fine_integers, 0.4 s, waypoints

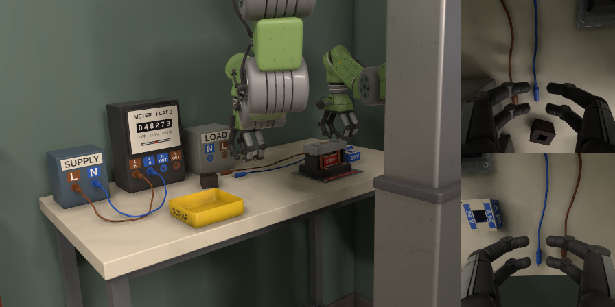R 521 -417 896, 0 0 -100, 100 0 0, 23, tips 18 -20 131, 18 19 130, -18 19 131, -18 -19 131. L 522 -46 894, -1 2 -100, -100 9 1, 23, tips 18 19 131, 18 -19 131, -18 -20 131, -18 20 131. Base. Camera -510 695 1218, 81 -54 -23, -57 -82 -6
52141,-41701,89611,22245,22158,-15,2307,1840,-1971,13062,1842,1936,13045,-1842,1946,13072,-1842,-1937,13060,52230,-4583,89380,-21139,23158,318,2290,1835,1945,13054,1842,-1944,13056,-1842,-1976,13053,-1842,1962,13056,0,0,0

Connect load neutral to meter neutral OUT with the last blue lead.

52211,-44135,88794,22407,21912,-43,2293,1851,-2115,13111,1842,1977,13048,-1842,1975,13062,-1842,-1929,13068,52986,-5645,88699,-21135,23176,180,2414,1834,1992,13057,1842,-2013,13077,-1842,-1977,13062,-1842,1985,13062,-6,-4,1
